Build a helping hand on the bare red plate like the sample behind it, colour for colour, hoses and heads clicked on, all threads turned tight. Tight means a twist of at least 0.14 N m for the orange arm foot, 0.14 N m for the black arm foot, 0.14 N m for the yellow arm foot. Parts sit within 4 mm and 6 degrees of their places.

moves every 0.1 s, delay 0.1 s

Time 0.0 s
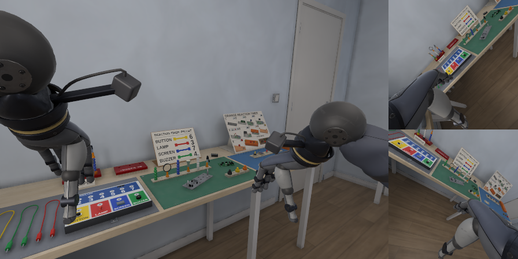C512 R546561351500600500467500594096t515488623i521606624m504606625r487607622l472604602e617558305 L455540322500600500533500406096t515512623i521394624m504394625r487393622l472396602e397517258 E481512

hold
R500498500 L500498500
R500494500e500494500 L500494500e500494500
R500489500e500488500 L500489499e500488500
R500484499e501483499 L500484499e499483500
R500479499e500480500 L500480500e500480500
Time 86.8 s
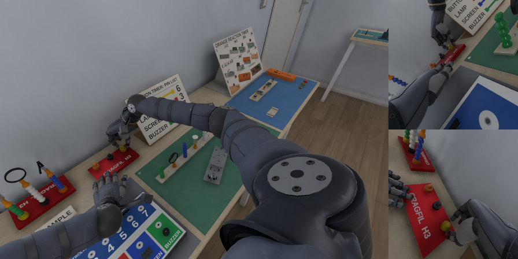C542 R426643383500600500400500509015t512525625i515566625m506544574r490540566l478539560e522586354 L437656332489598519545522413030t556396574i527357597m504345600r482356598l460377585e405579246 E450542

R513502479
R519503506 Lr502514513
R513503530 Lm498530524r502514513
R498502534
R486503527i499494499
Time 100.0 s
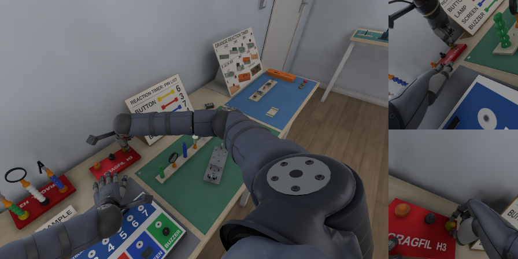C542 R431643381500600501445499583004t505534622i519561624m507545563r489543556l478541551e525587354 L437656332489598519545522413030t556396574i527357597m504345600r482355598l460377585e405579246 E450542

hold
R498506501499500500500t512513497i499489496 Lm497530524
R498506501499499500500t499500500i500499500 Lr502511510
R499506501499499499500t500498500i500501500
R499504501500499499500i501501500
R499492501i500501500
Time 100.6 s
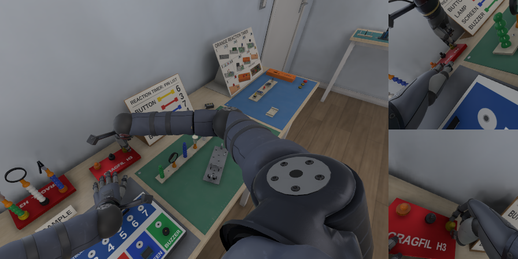C542 R431643381499600500443499582006t503532622i519562624m507545563r489543556l478541551e525587354 L437656332489598519545521413030t556396574i527357597m504345600r482355597l460377585e405579246 E450542

R499479501499499499500
R496478501499493500500 Lr502511511
R494487500500487500500t504496501i498501501m500499505r500498503l500499504
R493496500500484500500t507496502i497501501m500498507r500499503l500499503
R492502500499483500500t507496502i497502501m500498507r500498506l501498505 Lm498531524r502511511
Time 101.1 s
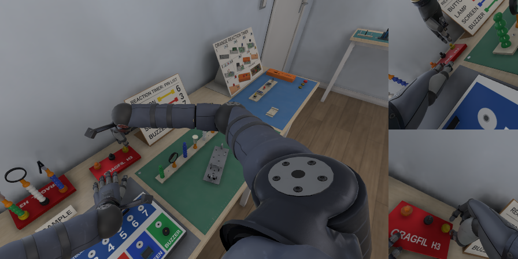C542 R430635380500600500434500575008t506531623i519563624m507544564r490543557l478541551e526583356 L437656332489598519545521413030t556396574i527357597m504345600r482355597l460377585e405579246 E450542

R492504500499483500500t505498501i498502500m499500506r500500504l501500503
R492504500500483500500t503500500r500500503l500500503
R493505500500483500500t502500500i499501500m500500502r500500502l500500503
R493506499500483500500m500500502r500500502l500500502
R492505499500483500500r500500502 Lr502510510
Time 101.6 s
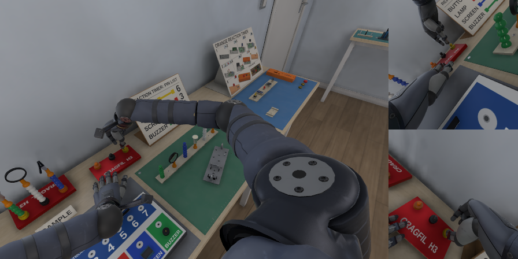C542 R427635379500600500413500550012t514528624i516566625m506543573r490541563l478540557e527582356 L437656332489598519545522413030t556396574i527357597m505345600r483355598l460377585e405579246 E450542

R492505500499483500500m500501501r500500502l501500501
R493505500499483500500e493496501 Lm497530524
R493504500500483500500r500499501
R493504499500483500500l500499501
R492505499500483499500r500499501
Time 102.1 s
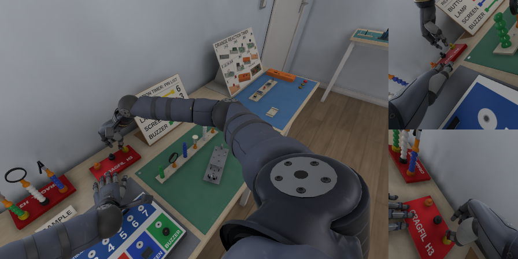C542 R423637378500600500402500520013t515527624i515566625m506544574r490541565l479540559e524581356 L437656332489598519545522413030t556396574i527357597m505345600r483355598l460377585e405579246 E450542

R492506500500483499500 Lr501510510
R493507500500484500500
R495515500500489500500
R496521500499494499500
R493516499
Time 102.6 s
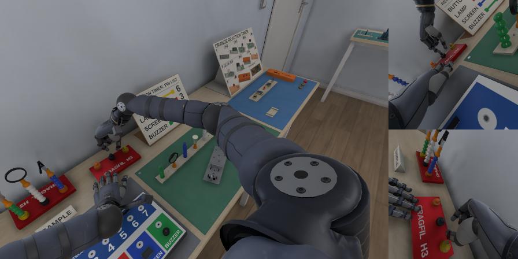C542 R420640377500600501400500491013t515527624i515566625m506544574r490540566l478539560e517583354 L437656332489598519545522413030t556396574i527357597m504345600r482355597l460377585e405579246 E450542

R488506494500500500500
R492503479
R501503467
R513503476
R519503493t509507500
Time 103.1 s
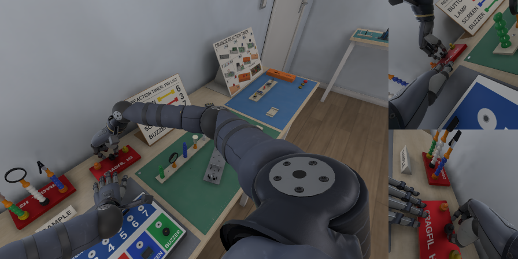C542 R419643368500600501401500489019t508521625i515567625m506544574r490540566l478539560e518585353 L437656331489598519545522413030t556396574i527357597m504345600r482355597l460377585e405579246 E450542

R513503521t505504500
R500503536t502501500 Lm497531524
R486503531t499500500e477496498
R478504510t498499500i499493499e475496497
R484503483
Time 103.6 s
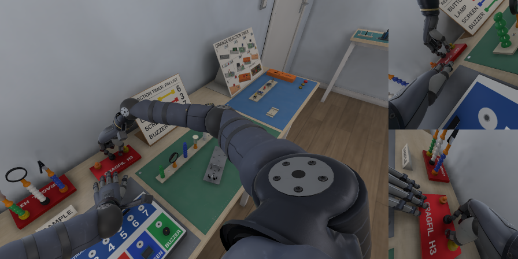C542 R422643375500600500401500489012t516528625i515567625m506544574r490540566l478539560e518585354 L437656332489598519545521413030t556396574i527357597m504345600r482355597l460377585e405579246 E450542

R497503468i500499500
R512503476i500501500
R520503493t508507499 Lr502511510
R513503521t505504499
R499503536t502501500
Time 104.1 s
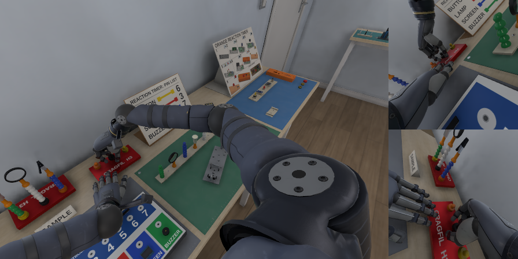C542 R423643366500600501401500489013t514527624i515567625m506544574r490540566l478539560e523585355 L437656332489598519545522413030t556396574i527357597m504345600r482355598l460377585e405579246 E450542

R485503532t499499500i499497499
R478504510 Lr501511511
R484503482i500497500 Li500499500
R497503468i500499500
R512503476e523498505 Lr502510511
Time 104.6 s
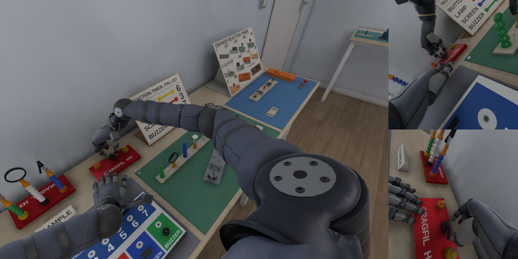C542 R418643372500600500401500489015t511525624i515566625m506544574r490540566l478539560e516585353 L437656332489598519545522413030t556396574i527357597m504345600r482355598l460377585e405579246 E450542

R520504489t507510499i502489498m500500499r500500499l501500499 Lm498530524r502510510
R515503518t504517496i503481495m500500497r500500497l501501498
R499503536t503524493i504477492m500500497l501500497 Lr502509509
R485503533t502519493i502477491m500500497r500500497l501500497 Lr501510510
R481503521t498510497i500481494m500500497r500500497l501500497
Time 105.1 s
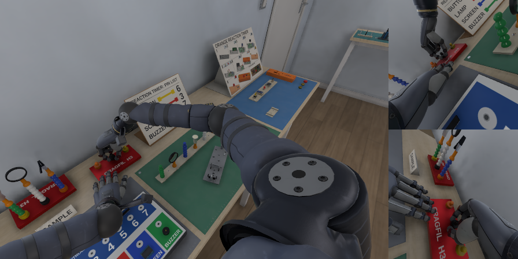C542 R422643370500600499401500488003t519537622i518565625m506544572r490540564l479539558e521585355 L437656332490598518545521413031t556396574i527356596m506345599r484355597l460377585e405579247 E450542

R488503500t488506498i500491497m500500497r500500497 L500521495
R498503482t484505499i501500500m500500497r500500497l500500498 Lm496531525
R509504483t487506499i500501500m500500497r500501497l500500498 L499521494m497531525
R517503498t494501500i499505502m500500497l500501498 Lr502511511
R512501522t498491502i498510503m500500507r500500505l500500504
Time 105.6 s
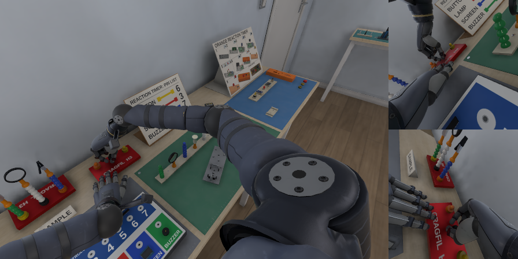C542 R421643366500600500401500489000t517536622i517556623m507544567r490540560l479539554e521585354 L437656332490598519545521413031t556396574i527356597m504345599r482355597l460377585e405579246 E450542

R499501536
R485502534i497509502
R479504523i497503500r500500502l500500502e476495497
R484504484i499499499r500500502l500500502
R498503467 Lr501512511
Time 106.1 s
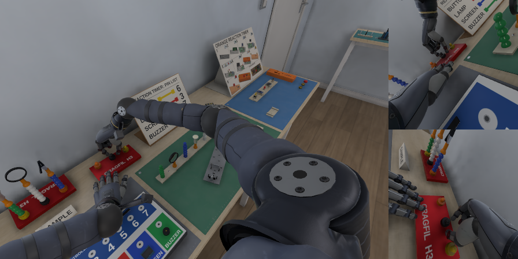C542 R419643374500600500401500489015t515526624i515568626m507544574r490540565l478539558e516584353 L437656331490598518545521413031t556396574i527356597m504345599r482355597l460377585e405579246 E450542

R512503475i500498500
R519504491t506507500 Lm498531524r502512511
R512503521t502503500i501495500 L498521493
R499504535t500501500
R486504531 L499521493
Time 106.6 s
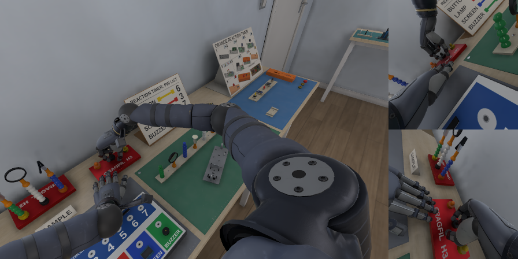C542 R423643368500600500401500489014t516528624i516569626m507544574r490540566l478539560e523584355 L437656332489598519545522413031t556396574i527356597m504345600r482355597l460377585e405579247 E450542

R479504510i499492498
R484503483i499498499 L499521493
R496503468i500501500e511499502
R512503475i500502500e522498505
R519503493t509506500i500503501e524497505
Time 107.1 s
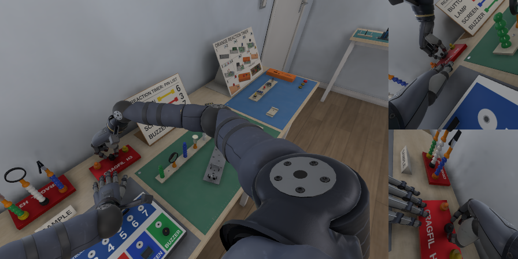C542 R419643368500600501401500490017t508522624i515564625m507544574r490540566l478539560e518584354 L437656332489598519545522413031t556396574i527356597m504345600r482356598l460377585e405579246 E450542

R512503521t505503500e509499502 Lm498530524
R500503535t502502500e490500499
R491504527t499500500
R488504506t498499500i499493499 Lm497530524
R492504492i499497499
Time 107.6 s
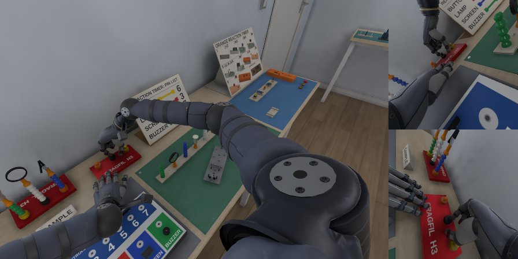C542 R423643374500600500401500489012t517529624i515568626m507544574r490540566l478539560e520583355 L437656332490598519544521413031t556396574i527356597m505345600r483355597l460377585e405579246 E450542

R497505490
R500505495i499500500 Li500501500r501512512
hold
Lr501511512
hold
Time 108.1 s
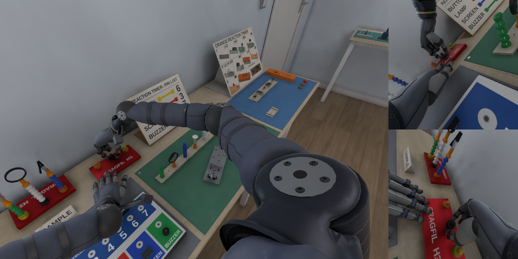C542 R421643370500600500401500489012t515528624i515566625m507544574r490540566l478539560e520584355 L437656332489598519545522413030t556396574i527357597m504345600r482355597l460377585e405579246 E450542

Ri500500499 Lr501511511
Lm497531524
R497505503
R490504510i500499500 Lr501510510
R485503514t500505499i501497500l501500499
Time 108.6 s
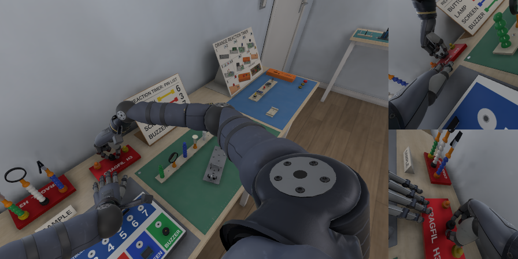C542 R420643371500600500401500489013t516527624i515566625m507544574r490540566l478539560e519584355 L437656332489598519545522413030t556396574i527357597m504345600r482355598l460377585e405579246 E450542

R489503495t500514497i502490498m500500497r500500497l501500497
R498503474t501523494i503483495
R511503476t503503500i499504501m500500501r500500501l500500501 Lr501510509
R517502490t511502500m500500502r500500502l500500502 Lm498530524
R509502518t507496501i498511503 Lm499530524r502511510
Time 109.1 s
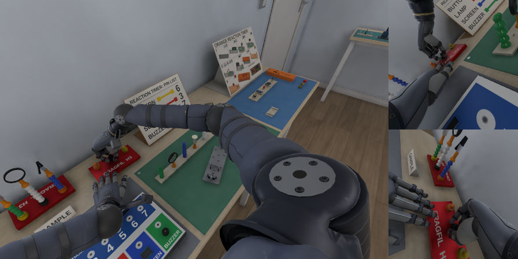C542 R422643365500600500401500489005t513532624i516560624m507544573r490540565l479539558e520584354 L437656332489598519545522413030t556396574i527357597m504345600r482355597l460377585e405579246 E450542

R498503536t502497501i499504501
R486503531t499499500
R479504510
R484503483i499499500e492498499 Li500501501
R497503468t499500500i500499499e511498503 Li500500501
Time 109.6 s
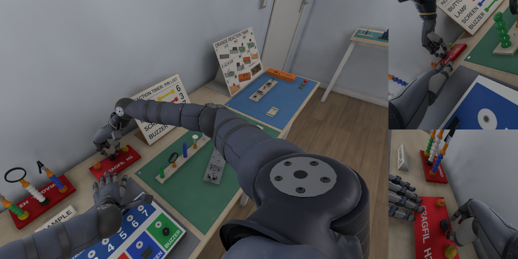C542 R418643373500600500401500489014t515527624i515567626m507544574r490540566l479539559e515584353 L437656332489598519545522413030t556396574i527357597m505345600r483355597l460377585e405579246 E450542

R511503475e522500504
R519504489t508507500e523499504 Li500501501r501511511
R514503518t503504500i501493499 Li500499499m498531524
R500503536t502502500i501497500
R485503531t500501500
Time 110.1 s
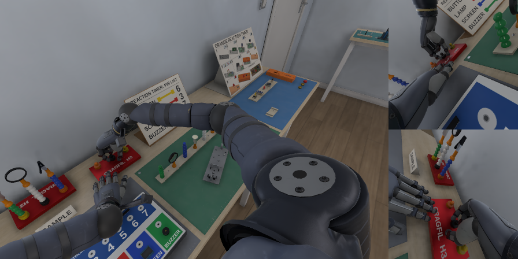C542 R423643369500600499401500488013t516528624i517569625m507544574r490540566l479539559e523583356 L437656332489598518545521413031t556396574i527357597m505345600r483355597l460377585e405579247 E450542

R479504515t499500500
R484503483t499499500i499498500 Lr500512511
R498503467i499500500
R512503474i499501500
R519503491t512505500i500502500 Lm498530524r501511511
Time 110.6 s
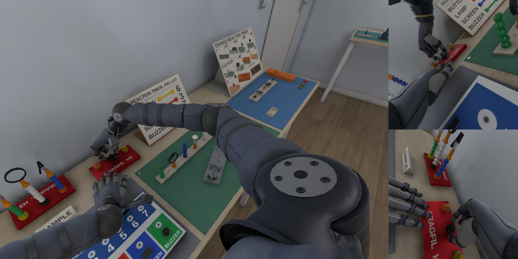C542 R419643366500600500401500489017t509523625i515565625m507544574r490540566l479539559e518584354 L437656332489598519545522413031t556396574i527356596m504345600r482356598l460377585e405579246 E450542

R513503521t506504499
R499503536t502501500
R485503531t499500500
R479504517
R483503483i499498500e491498499
